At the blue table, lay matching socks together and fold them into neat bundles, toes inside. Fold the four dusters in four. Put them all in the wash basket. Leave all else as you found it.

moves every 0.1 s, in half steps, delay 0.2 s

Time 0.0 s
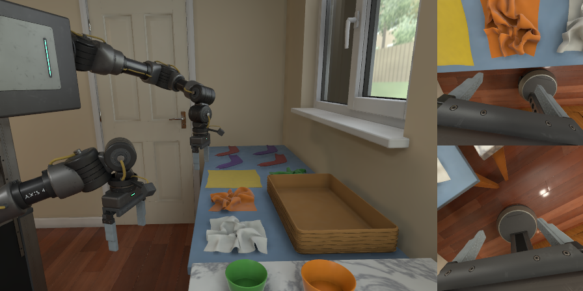C513 R446594402500600500472500404110e378561370 L485584521500600500473500404110e445490558

hold
E510497
E534491
E567482
E599473
E620467
E624466
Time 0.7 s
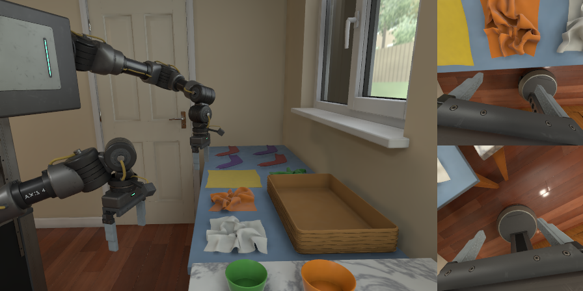C513 R446594402500600500472500404110e378561370 L485584520500600500472500404110e445490558

E610470
E582477
hold
hold
hold
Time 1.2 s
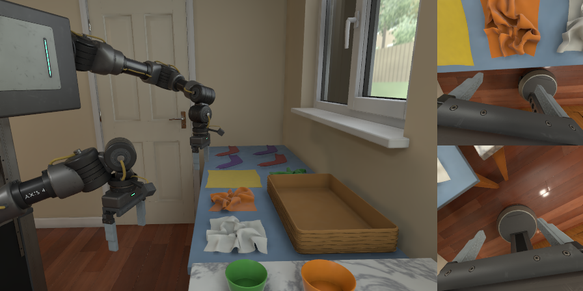C513 R446594402500600500472500404110e378561370 L485584521500600500472500404110e445490558

hold
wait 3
L501500497
L507504485498504497500
L520510462495514489500
L535516430490526482500
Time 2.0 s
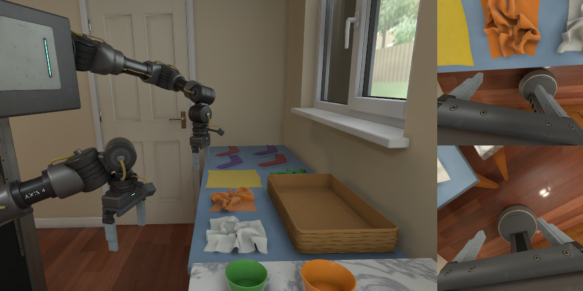C513 R446594402500600500472500404110e378561370 L486584519501600499472500404110e445490557

L549518394486534473500e515538475
L555518361483540465500e515558465
L556514331481544458500e513570459
L554500310476544451500e509578453
L547484300475538447500e498590448
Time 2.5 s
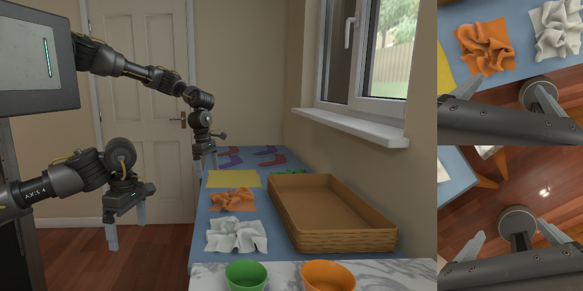C513 R446594402500600500472500404110e378561370 L496588495520597486447499415110e449502550

L536466301475528442500e486602441
L527450319478514443500e471610437
L517442355482498449500e456614436
L506444399487484460500e438614434
L494454446493472476500e420612433
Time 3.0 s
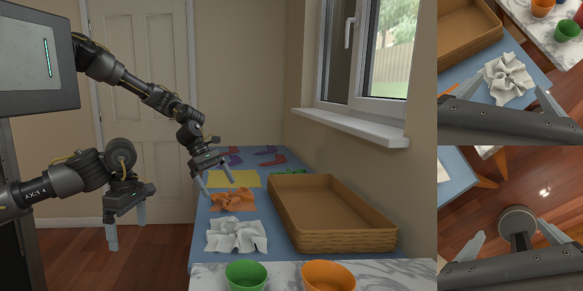C513 R446594402500600500472500404110e378561370 L507579443558571460431516429110e445527534

L480474489497464492500e408606432
L465500524502460506500e398596436
L448524548505460521500e396580440
L431542559504464534500e397562445
L418552561503468539500e404546452
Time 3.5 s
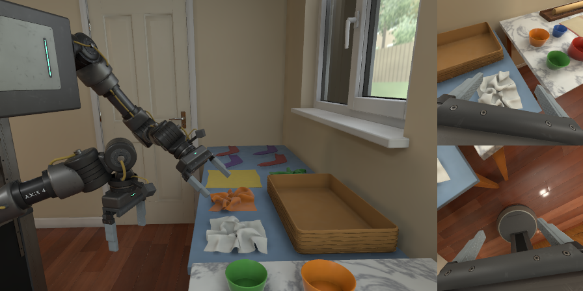C513 R446594402500600500472500404110e378561370 L500576441569569479455518412110e421553517

L414554554500474539500e419532463
L411552544497480538500e429522471
L422544534497486534500e445514480
L435532522496490527500e460508484
L457522515498494518500e475504493
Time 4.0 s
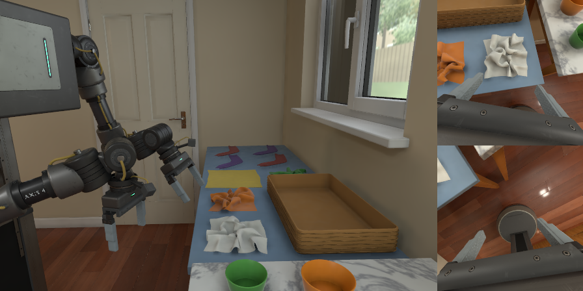C513 R446594402500600500472500404110e378561370 L479588453545589489470504405110e398563505

L478510507500496510500e492500498
L492504503
hold
hold
hold
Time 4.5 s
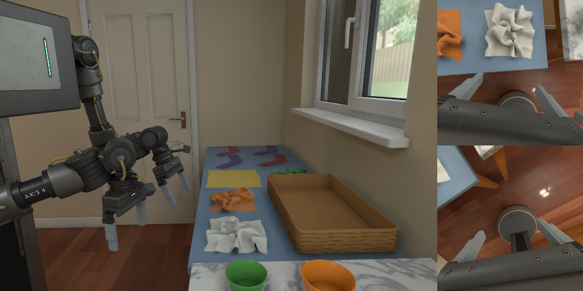C513 R446594402500600500472500404110e378561370 L472591455538592490473500404110e394563504

R499498484501500497500
R496498466498500494500
R493498447496500491500
R492498435497500488500
R492498425497500488500
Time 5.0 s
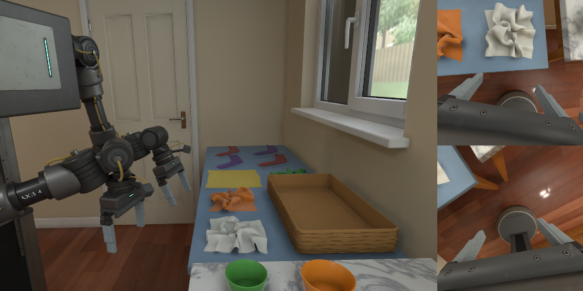C513 R445594398503600499472500404110e376562365 L473591455538592490473500404110e394563504

R492498421495500486500
R492496418495500486500
R492496418495500486500
R492498418495500486500
R491498419495500486500
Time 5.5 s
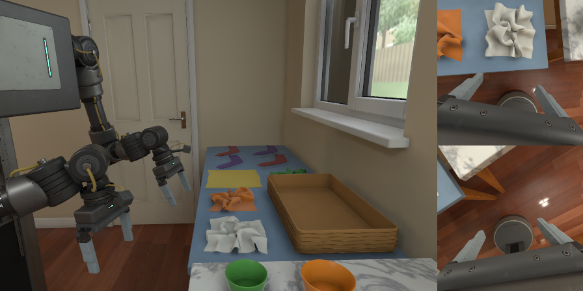C513 R443593378515599496473500404110e365564353 L473591455538592490473500404110e394563504

R492496418494500485500
R492496418494500485500
R492496418495500486500
R492496421495500486500
R493496430495500486500
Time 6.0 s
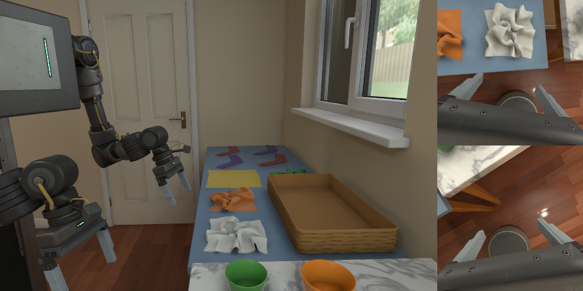C513 R441592356528596492473500404110e353564346 L473591455538592490473500404110e394563504

R495498440497502488500
R497498456497502492500
R498498472498500494500
R500498486
R499500496
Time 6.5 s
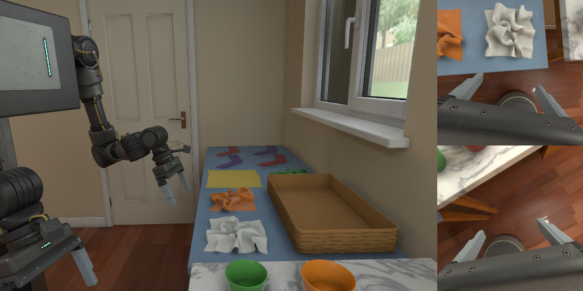C513 R439591341537593490472500404110e346565352 L473591455538592490473500404110e394563504

hold
hold
E493502
E473508
R500500500 E442516
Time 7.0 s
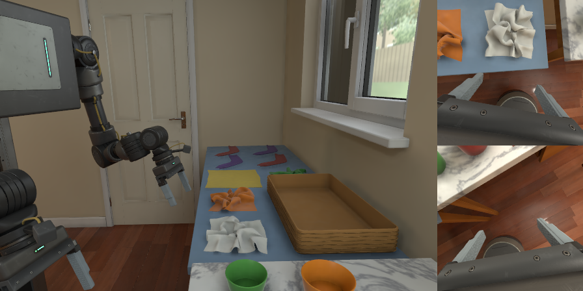C513 R439591340538592490473500404110e345565352 L473591455538592490473500404110e394563504

E408524
E380531
E361536
E354538
E359537
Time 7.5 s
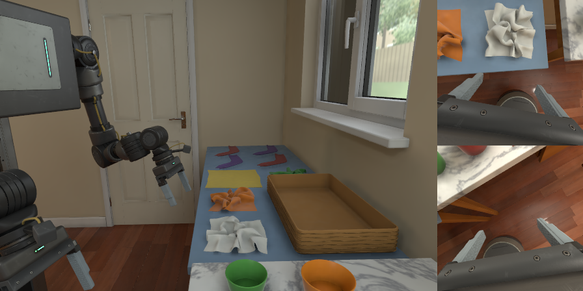C513 R439591340538592490473500404110e345565352 L473591455538592490473500404110e394563504

E376532
E403525
E439516
hold
hold
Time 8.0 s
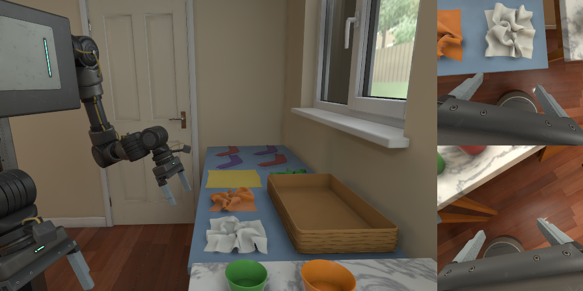C513 R439591340538592490473500404110e345565352 L473591455538592490473500404110e394563504

hold
hold
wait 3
B500500502
B500500507
B500500514
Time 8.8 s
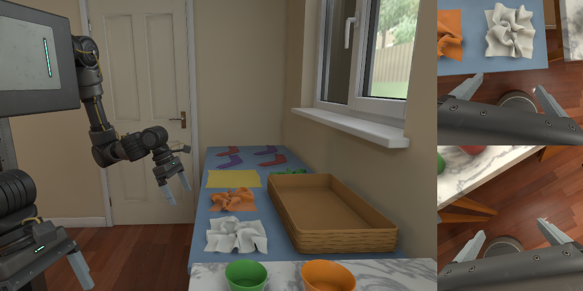C513 R439591340538592490473500404110e345565352 L473591455538592490473500404110e394563504

B500500520
L500500502 B500500526
R500500502 B500500531
L498500502 B500500537
B500500542
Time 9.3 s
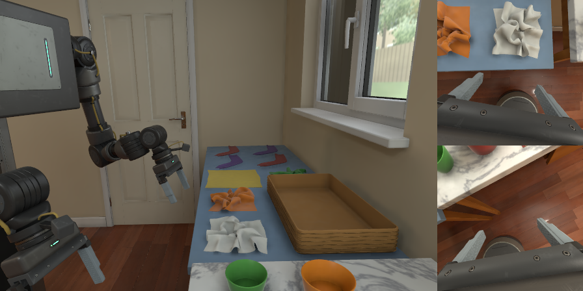C513 R445591346538592492479500402110e351565352 L470591463538592492479500402110e388563507

B500500548
B500500553
R502500502 B500500558
B500500561
B500500567
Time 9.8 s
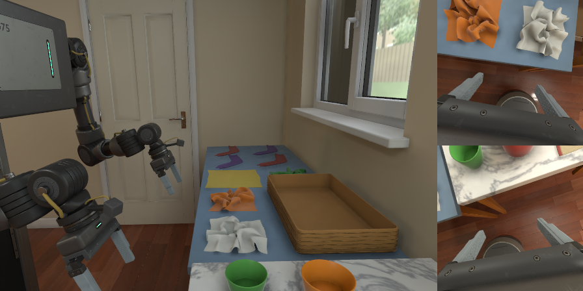C513 R459591366539592500499500400110e365565353 L461591486539592500499500400110e372563512

B500500570
B500500573
L500500502 B500500577
B500500579
B500500582
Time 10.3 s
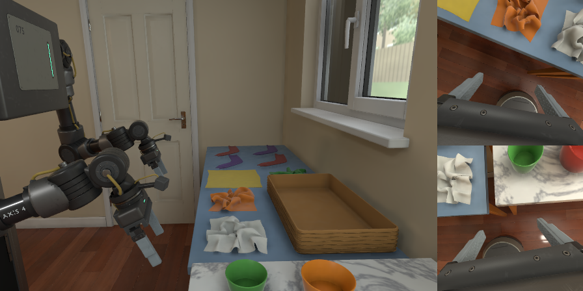C513 R472591396538592510525500403110e385565359 L442591512538592510525500403110e349563514

B500500583
L498500499 B500500585
B500500586
B500500587
B500500587
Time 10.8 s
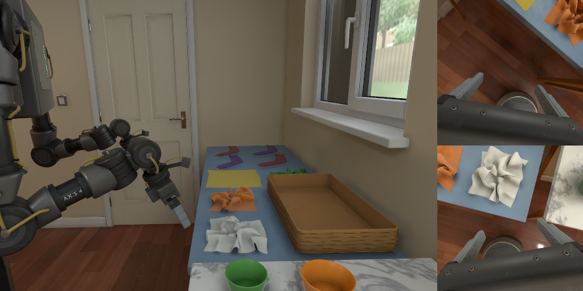C513 R476591435533592521554500416110e404565372 L411591536533592521554500416110e322563509

B500500587
B500500585
B500500585
B500500583
B500500582
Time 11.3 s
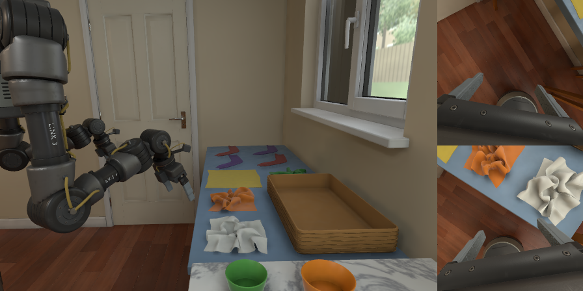C513 R467591474524592530578500437110e419565392 L373591549524592530578500437110e298563495

B500500579
B500500577
B500500572
B500500568
B500500565
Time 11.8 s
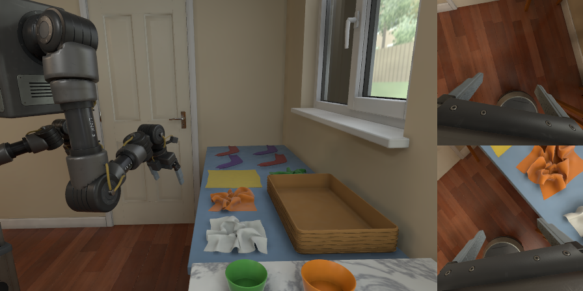C513 R450591502515592536592500460110e426565412 L340591550515592536592500460110e281563477

B500500562
B500500558
B500500551
L502500500 B500500546
B500500541
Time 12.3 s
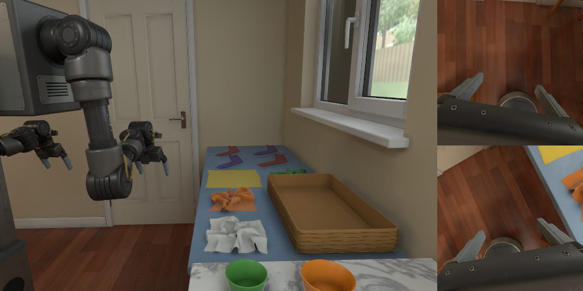C513 R431591523507592538598500482110e428565429 L312591544507592538598500482110e271563459

R502500498 B500500537
B500500530
B500500524
B500500518
R502500498 L502500502 B500500512
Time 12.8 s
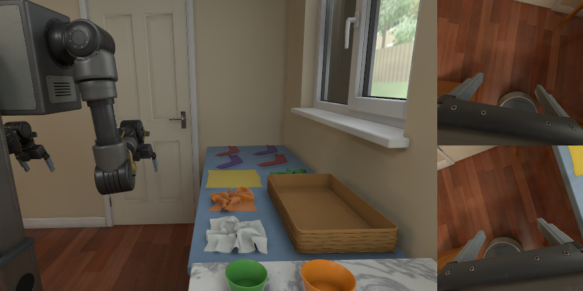C513 R416591533501592539600500497110e427565439 L296591537501592539600500497110e268563449

B500500506
B502500502
B506500500
R500500502 B512500500
B519500500
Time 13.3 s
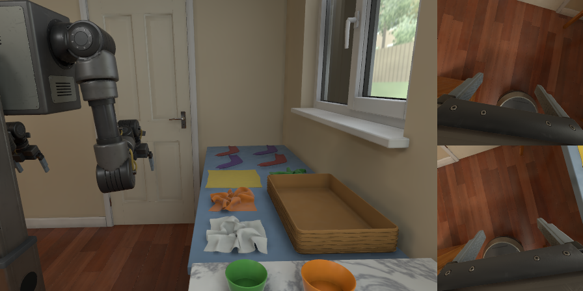C513 R414591535500592539600500499110e426565441 L294591536500592539600500499110e267563448

B526500500
B532500499
B538500499
B543500500
B547500500
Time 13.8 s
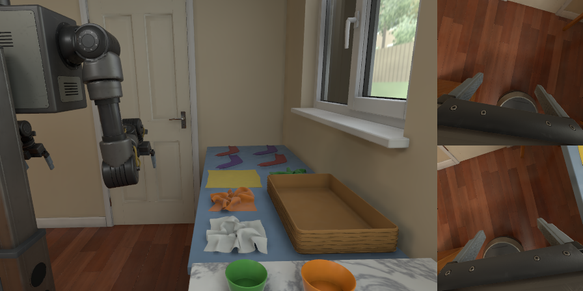C513 R414591548500592539600500499110e427565456 L294591549500592539600500499110e267563463

B553500500
B558500500
B561500501
B565500501
B568500500
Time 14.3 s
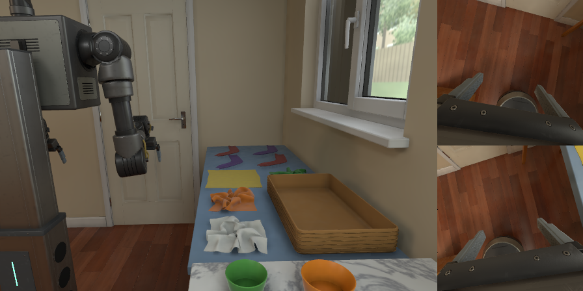C513 R414591579500592539600500499110e427565485 L294591581500592539600500499110e268563492

B570500500
B572500500
B574500500
B575500500
B573500501
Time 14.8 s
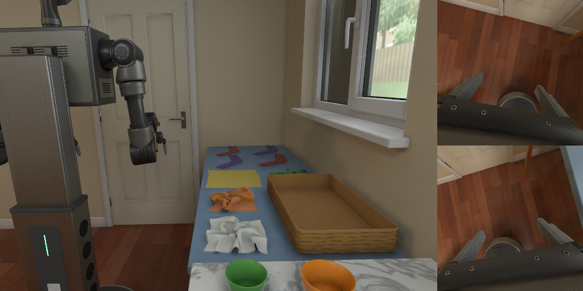C513 R414591613500592539600500499110e427565523 L294591614500592539600500499110e268563530

L500498498 B574500501
B572500500
B571500500
B568500500
B567500501
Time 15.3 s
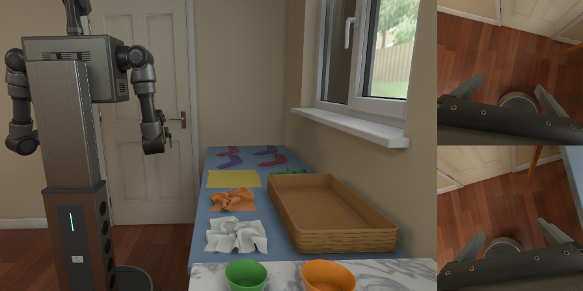C513 R415591653500592539600500499110e428565562 L295591654500592539600500499110e268563569

B563500500
B560500500
B554500500
B550500501
B545500500
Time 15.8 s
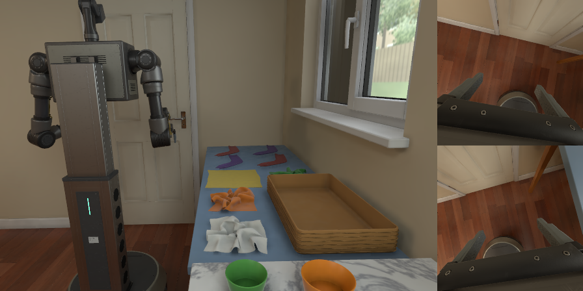C513 R415591687500592539600500499110e428565596 L295591688500592539600500499110e269563602

B540500500
B534500500
B528500500
B522500500
B516500500
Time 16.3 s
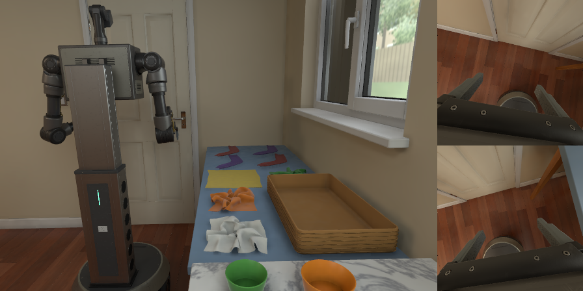C513 R415591711500592539600500499110e428565616 L295592712500592539600500499110e269563623

B509500500
hold
hold
hold
B505500500
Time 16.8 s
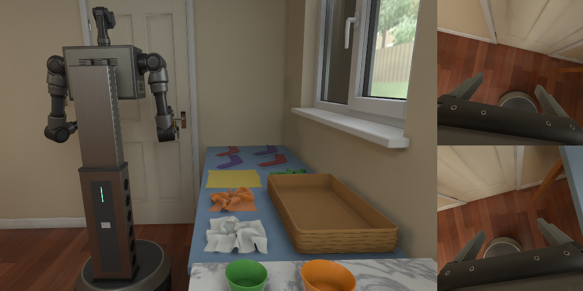C513 R415591715500592539600500499110e428565621 L295591716500592539600500499110e269563627

B514500500
B520500500
B515500500
B507500498
B504500493
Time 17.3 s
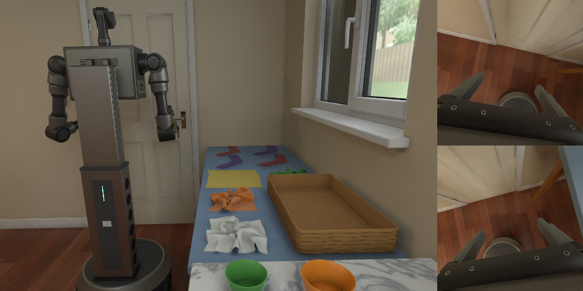C513 R415592722500592539600500499110e428565627 L295592723500592539600500499110e269563633

B506500486
B510500479
B514500472
L501504510 B517499465
R502502502 B520499459
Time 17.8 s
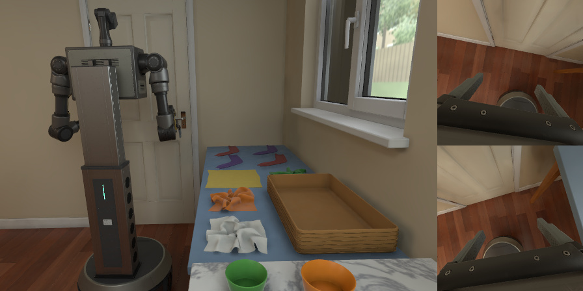C513 R421591721502592539600500494110e429565627 L302591729502592539600500493110e270563643

L502498498 B523499454
B526499448
B529498441
R502502504 L502502504 B532498436
B534498433
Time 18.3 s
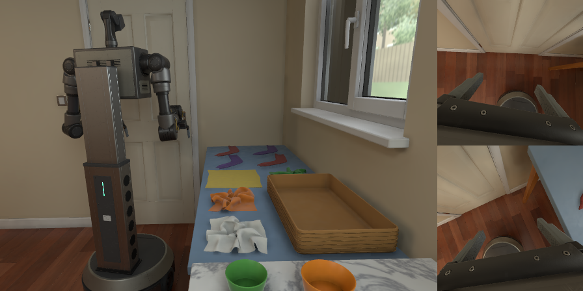C513 R439591720508592538598500478110e431565626 L322591747508592538598500478110e278563670

B536498430
B537497425
B539497421
B540497420
L503500501 B541497419
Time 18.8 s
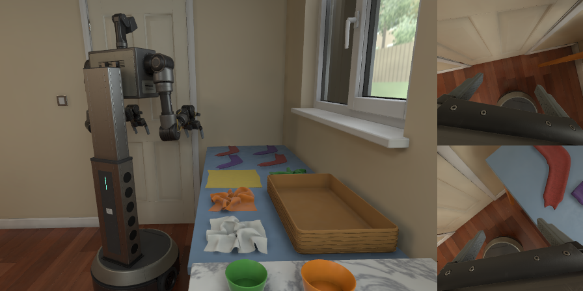C513 R470591711519592534587500450110e434565624 L366591772519592534587500450110e299563708

B542497416
B542496415
B542496415
B542496416
B541497419
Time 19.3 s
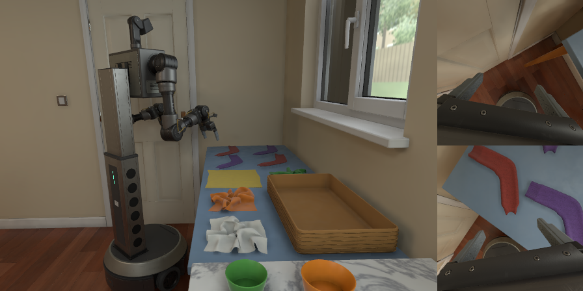C513 R498591693529592526566500425110e437565620 L419591783529592526566500425110e336563743

B541497420
B541497420
B539497421
B536497426
B535497430
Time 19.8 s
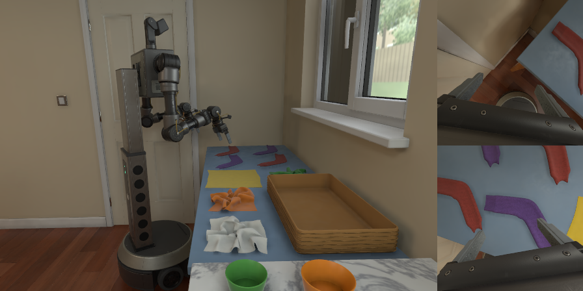C513 R517591670535592517544500410110e439565617 L466591779535592517544500410110e379563765

B533497435
B530498440
B528498445
B526498449
L498500499 B523498454
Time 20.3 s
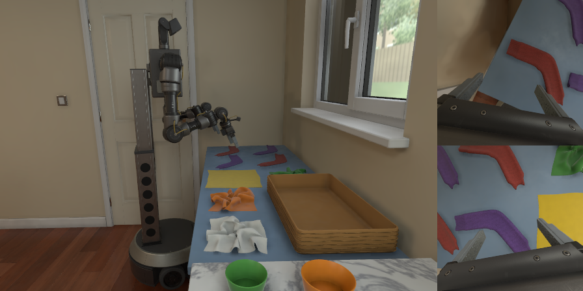C513 R529591643538592507518500402110e439565614 L509591762538592507518500402110e417563771

B520498461
R500500500 B516499468
L498498502 B513499474
R498498502 B510499479
B506499486
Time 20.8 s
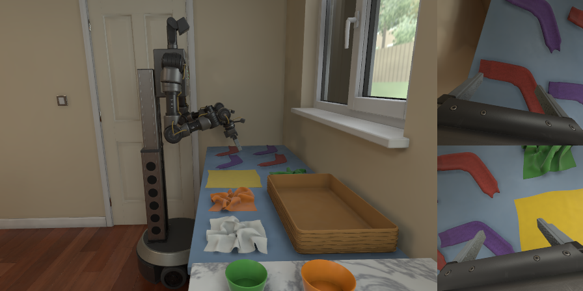C513 R533591629539592502505501400110e439565612 L528591749539592502505500400110e439563771

R500500502 L498500502
hold
hold
R498498500
hold
